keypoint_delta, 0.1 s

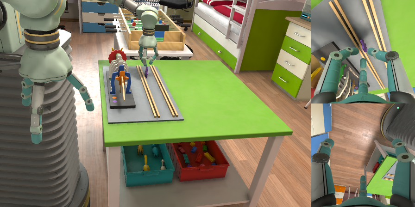R -192 332 493, 0 100 0, 2 0 100, 142, tips 0 -82 147, 71 41 147, -71 41 147. L -1 553 1363, 1 100 0, 96 -1 27, 26, tips 0 21 146, 18 -10 146, -18 -10 147. Base. Camera 650, 4 51 86, 100 -9 0

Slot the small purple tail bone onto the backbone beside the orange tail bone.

R500500500 L501518500494499498502499500t500498500i499501500m502501500 B500500500
